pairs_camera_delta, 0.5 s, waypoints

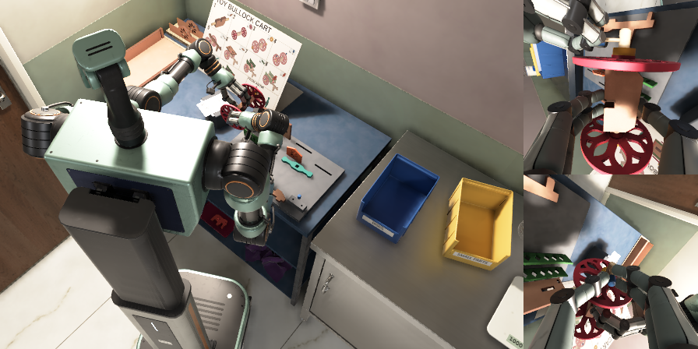R -90 -182 1525, -54 -12 83, -77 -33 -54, 4, tips 0 -10 145, 12 9 144, -12 12 147. L -67 -249 1579, 61 70 38, -59 9 80, 42, tips 0 44 146, 12 -15 146, -12 -15 146. Base. Camera 1367, 0 -56 -83

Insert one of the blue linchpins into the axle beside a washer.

R: position x=+2 y=+0 z=-2 grip=+4 thumb thumb_x=+0 thumb_y=-3 thumb_z=+0 index index_x=+0 index_y=+2 index_z=+0 middle middle_x=+0 middle_y=+3 middle_z=+0 | L: position x=+0 y=+0 z=+0 rotation rx=-0.1 ry=-0.1 rz=-0.1 grip=-15 thumb thumb_x=+0 thumb_y=-23 thumb_z=-4 index index_x=+0 index_y=+17 index_z=-7 middle middle_x=+0 middle_y=+17 middle_z=-7 | base forward=+0 left=+0 turn_left=+0.0
